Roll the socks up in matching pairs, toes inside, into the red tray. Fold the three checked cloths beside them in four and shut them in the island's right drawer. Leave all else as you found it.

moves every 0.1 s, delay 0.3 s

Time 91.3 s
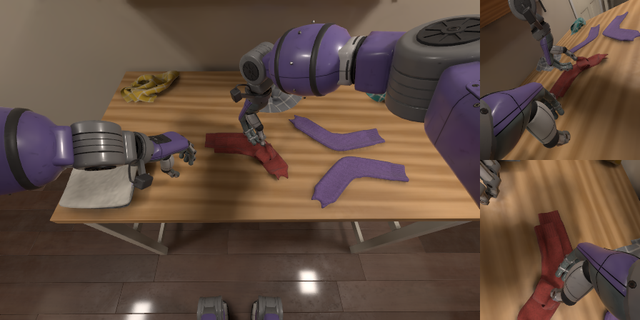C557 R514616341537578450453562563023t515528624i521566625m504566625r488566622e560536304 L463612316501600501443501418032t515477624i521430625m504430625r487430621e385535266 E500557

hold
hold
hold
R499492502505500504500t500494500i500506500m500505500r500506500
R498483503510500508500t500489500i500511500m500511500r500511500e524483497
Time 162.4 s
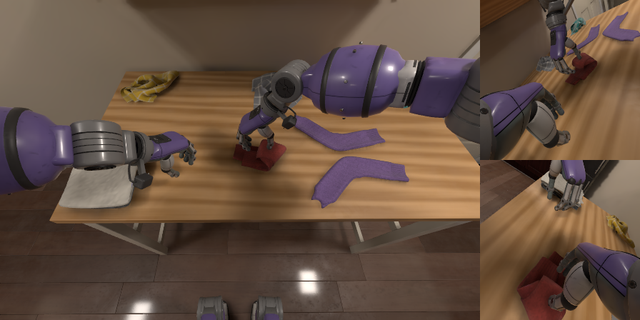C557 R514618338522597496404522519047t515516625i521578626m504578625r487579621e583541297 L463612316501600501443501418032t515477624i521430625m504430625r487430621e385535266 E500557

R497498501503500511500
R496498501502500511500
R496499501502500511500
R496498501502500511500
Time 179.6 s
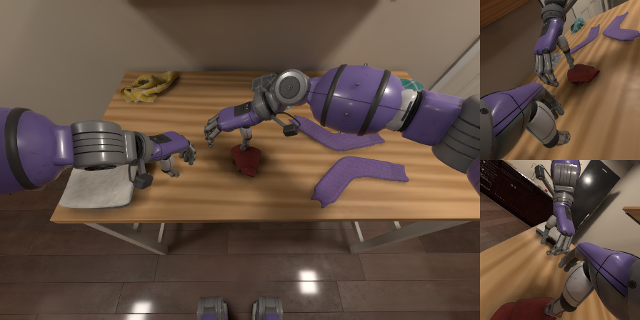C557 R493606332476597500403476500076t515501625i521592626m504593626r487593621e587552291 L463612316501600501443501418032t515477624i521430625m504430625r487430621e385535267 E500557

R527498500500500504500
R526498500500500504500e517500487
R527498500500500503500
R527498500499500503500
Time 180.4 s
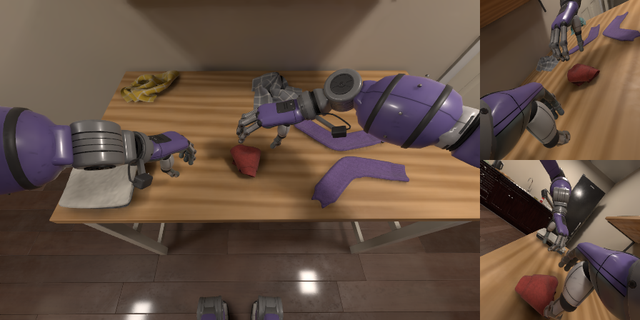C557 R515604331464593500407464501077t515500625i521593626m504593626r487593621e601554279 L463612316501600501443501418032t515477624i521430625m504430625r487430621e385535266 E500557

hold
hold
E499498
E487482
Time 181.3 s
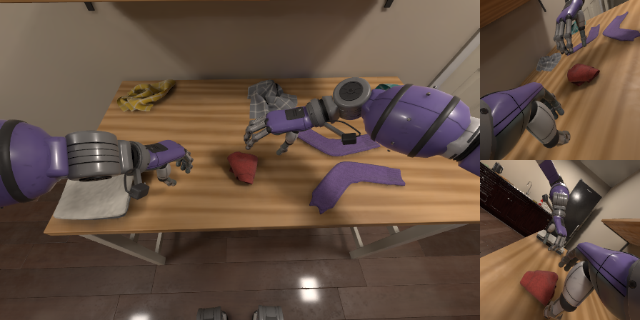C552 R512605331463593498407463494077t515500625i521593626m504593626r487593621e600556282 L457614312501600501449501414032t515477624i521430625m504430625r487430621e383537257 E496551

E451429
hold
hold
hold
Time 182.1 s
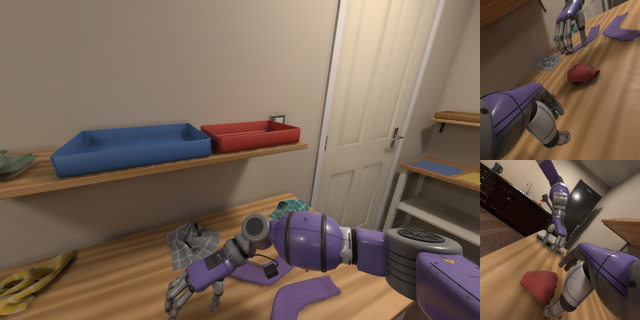C520 R475617324466593484416463460077t515500625i521593626m504593626r487593621e574568311 L430625286500600501484501401032t515477624i521430625m504430625r487430621e382549208 E474520

E509512
E529538
E554572
E574599
E583610
E575600
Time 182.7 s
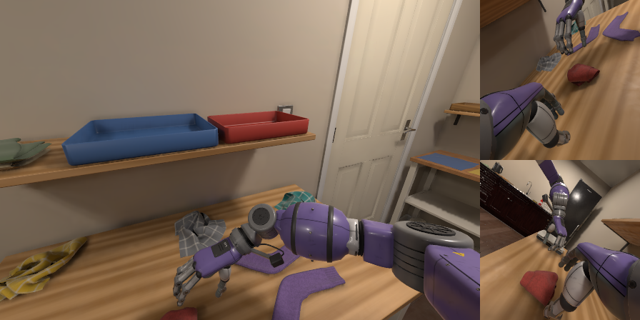C527 R484614326465593487413463468077t515500625i521593626m504593626r487593621e581565305 L436622293500600501475501403032t515477624i521430625m504430625r487430621e381546219 E480527

E553571
hold
hold
hold
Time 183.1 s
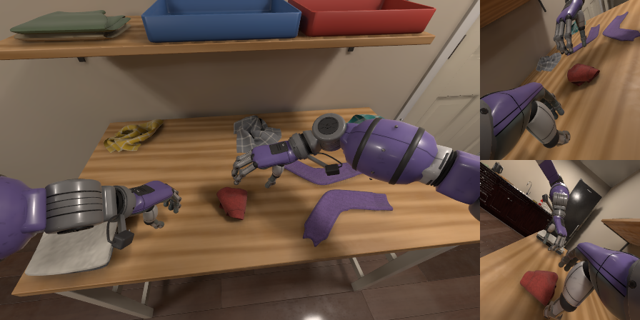C551 R515605330463593499407463497077t515500625i521593626m504593626r487593621e601557279 L459614313501600501446501416032t515477624i521430625m504430625r487430621e384537260 E498551

hold
hold
hold
R493503499500499497500t500498500i500502500m500502500r500502500
R486506498500498494500t500493500i500507500m500507500r500507500
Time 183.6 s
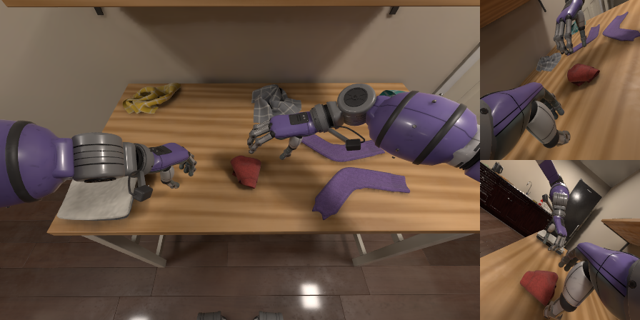C555 R519604331463593501407463501077t515500625i521593626m504593626r487593621e603555276 L463613316501600501443501418032t515477624i521430625m504430625r487430621e385536266 E500554

R482508497500498493500
R483508497500498493500e489494513
R483508497500498493500
R483507498501499493500
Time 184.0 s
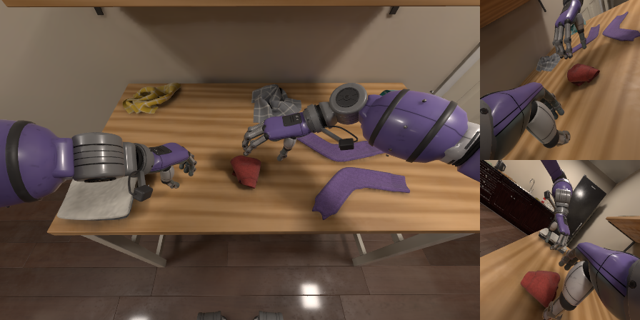C555 R515606330469595500405469499090t515494625i522599626m504599626r487599621e600555279 L463613316501600501443501418032t515477624i521430625m504430625r487430621e385536266 E500554

R483508497500499493500
R483507497500498493500
R490509498500499495500
R496511499501499497500
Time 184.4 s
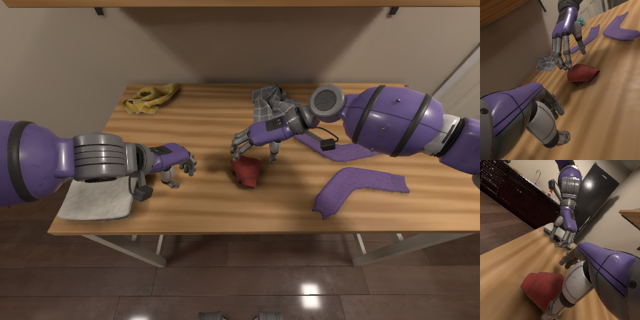C555 R508610329479598499402479497091t515493625i522600625m504600626r487600621e595553285 L463613316501600500443501418032t515477624i521430625m504430625r487430621e385536266 E500554

R500512499
R500511500500500499500
R500511500500501498500
R499511500
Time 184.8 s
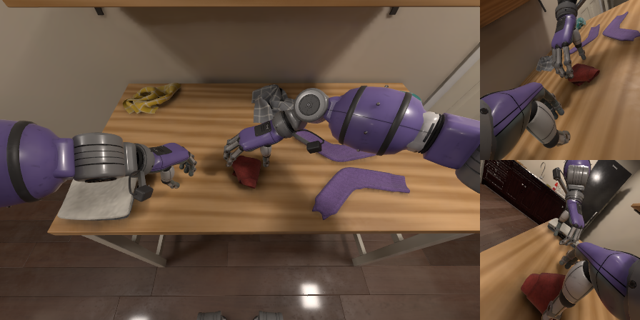C555 R506614328484599500401484495091t515494625i522600625m504600626r487600621e592554287 L463613316501600501443501418032t515477624i521430625m504430625r487430621e385536266 E500554

R499511500500500499500
R500511500500500499500
R500511500500500498500
R500511500
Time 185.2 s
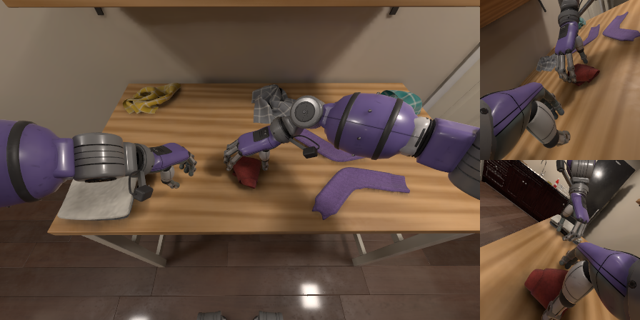C555 R506619328486599499401486496091t515494625i522600625m504600626r487600621e590556287 L463613316501600501443501418032t515477624i521430625m504430625r487430621e385536266 E500554

R499507500e497499502
R500503500e499497502
Re500498501
hold
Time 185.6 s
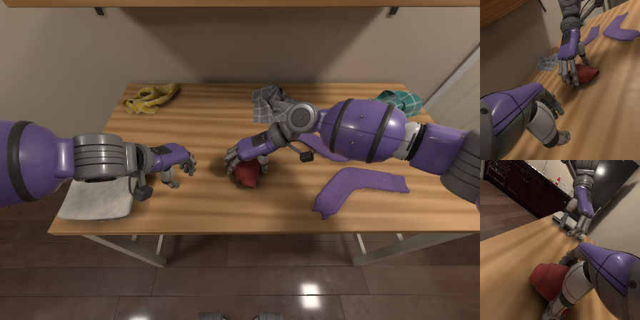C555 R506623328488599499401488496091t515494625i522600625m504600626r487600621e589557287 L463613316501600501443501418032t515477624i521430625m504430625r487430621e385536266 E500554

hold
hold
hold
hold
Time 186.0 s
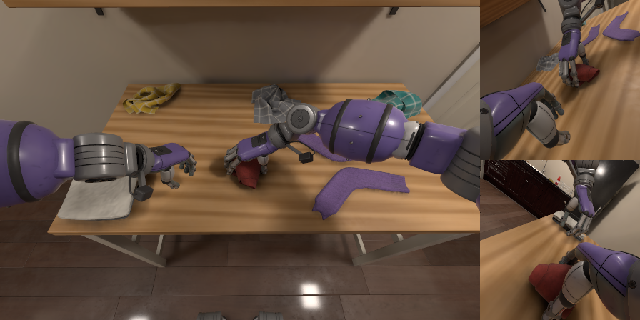C555 R506623328488599499401488496091t515494625i522600625m504600626r487600621e589557287 L463613316501600501443501418032t515477624i521430625m504430625r487430621e385536266 E500554

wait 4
Rt500499500i499499500m500499500r500498500
Rt500505500i499494500m500494500r500492500
Rt500510500i500488500m500489500r500487500
Rt500510500i500489500m500488500r500487500
Rt500508499i500489500m500488500r500487500
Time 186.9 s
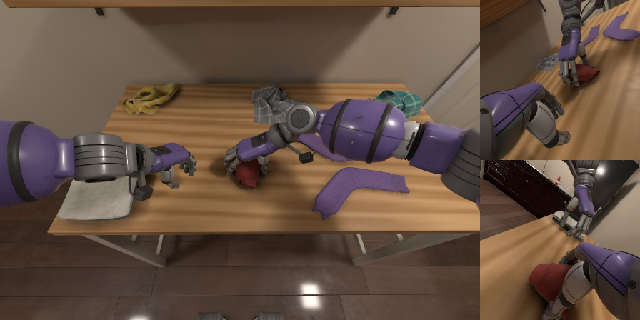C555 R506623328488599499401488496091t515493625i521599626m504599626r487599621e589557287 L463613316501600501443501418032t515477624i521430625m504430625r487430621e385536266 E500554

R499500500500500501500t500509500i500489500m500488500r500488500
Rt500510500i500489500m500488500r500488500
R500500500500500502500t500510500i500488500m500488500r500488500
Rt500510500i500487500m500488500r500490500
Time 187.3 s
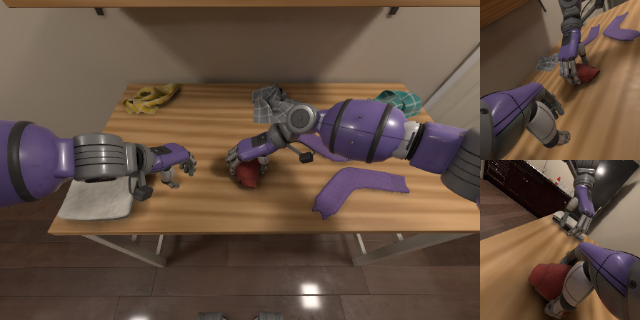C555 R506623328488599499401488496063t515506625i521583626m504584626r487581621e589557287 L463613316501600501443501418032t515477624i521430625m504430625r487430621e385536266 E500554

R501501500500500501500t500510500i500494500m500494500r500495500
R500501500500500501500t500511500i500495500m500495500r500498500
R500501500500500502500t500503499i500495499m500497499r500495500
R500500500500500502500t500506498i500491498m500494498r500491500
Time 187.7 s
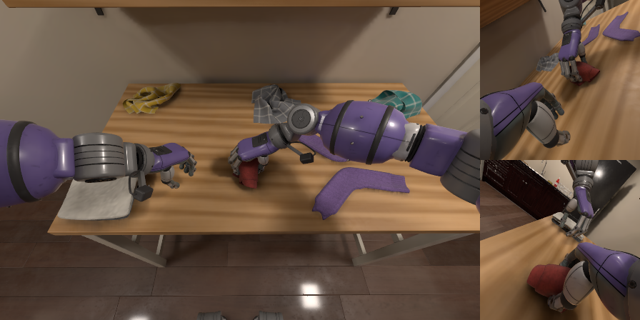C555 R505623328485599499401485496035t515518625i521568626m504568626r487567621e589558287 L463613316501600501443501418032t515477624i521430625m504430625r487430621e385536266 E500554

R501500500500500502500t501510497i500489497m500493498r500491500
R500500500500500502500t501511498i500492498
R500501500500500502500
R500500500500500503500m500497500
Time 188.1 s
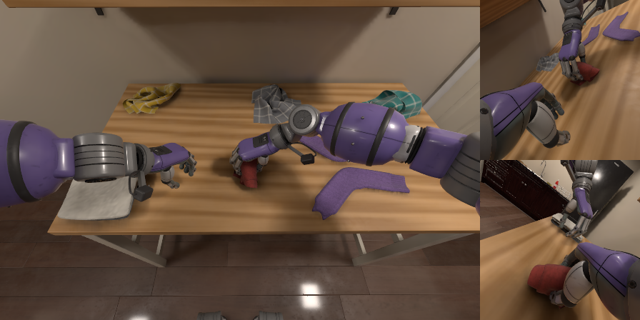C555 R505623328483599499402483496023t515524624i521562625m504564625r487560622e590559286 L463613316501600501443501418032t515477624i521430625m504430625r487430621e385536266 E500554

R501500500500500503500t500505499i500496500r500499500
R501501500499500503500t499503500i500497500r500498500
R500501500500500503500t499502500m500498500r500497500
R500501500500500504500t499501500
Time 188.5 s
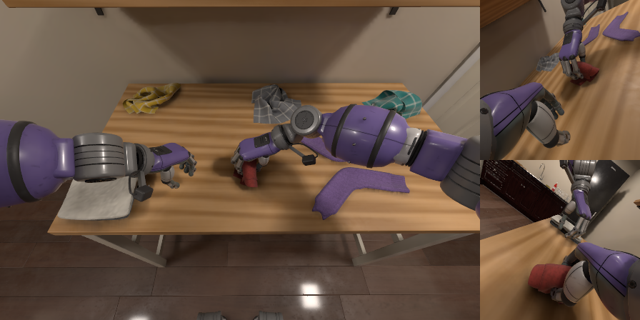C555 R505623328479598499402479496016t516529623i521559624m504560625r487556622e590560285 L463613316501600501443501418032t515477624i521430625m504430625r487430621e385536266 E500554

R501501500500500504500i500497500m500498500r500498500
R501501500499500504500t499501500
R500501500500500504500r500498500
Rm500498500
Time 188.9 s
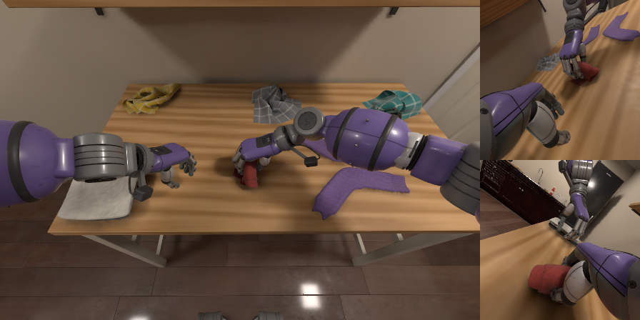C555 R505623328474597499403474496017t516527624i521559625m504560625r487554622e591562283 L463613316501600501443501418032t515477624i521430625m504430625r487430621e385536266 E500554

R500501500500500501500
hold
Rr500499500
hold
